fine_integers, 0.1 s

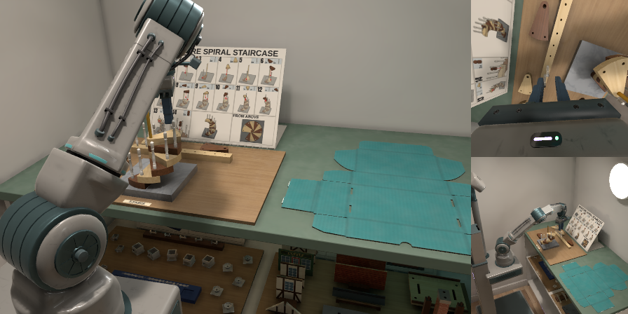R 644 70 129, 0 -1 -100, -95 -32 1, 23. Camera -319 -363 511, 87 22 -44, 23 -97 -3
64419,7027,12932,25378,-18312,112,2280

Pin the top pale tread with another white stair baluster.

65225,6413,11490,25814,-17822,-101,2280
